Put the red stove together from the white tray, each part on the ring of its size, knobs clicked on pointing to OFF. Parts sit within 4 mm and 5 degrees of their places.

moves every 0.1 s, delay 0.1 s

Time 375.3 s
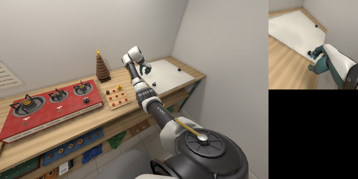C545 R528615411500600500587500550027t514526624i523567625m506568626r490540566l479539560e519595323 E464541

B508433490
B508434490
B507434490
B507433490
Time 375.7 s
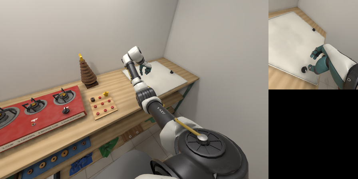C545 R527615411500600500587500550027t514526624i523567625m506568626r490540566l479539560e519595322 E464541

B507433490
B507435490
B507436490
B508438491
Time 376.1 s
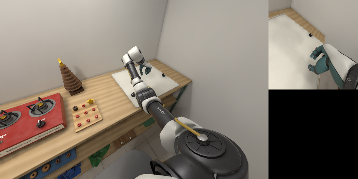C545 R527615411500600500587500550027t514526624i523567625m506568626r490540566l479539560e519595322 E464541

B507440491
B507442492
B506444492
B506447492
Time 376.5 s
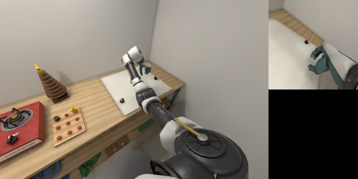C545 R527615411500600500587500550027t514526624i523567625m506568626r490540566l479539560e519595323 E464541

B505449492
B506452493
B505456494
B505460494
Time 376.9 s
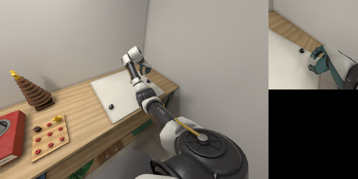C545 R527615411500600500587500550027t514526624i523567625m506568626r490540566l479539560e521596324 E464541

B504463494
B504467495
B503471496
B503475496
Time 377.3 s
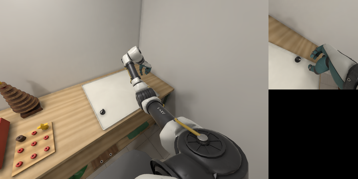C545 R527615411500600500587500550027t514526624i523567625m506568626r490540566l479539560e520595323 E464541

B503479497
B502483497
B501487498
B501492499
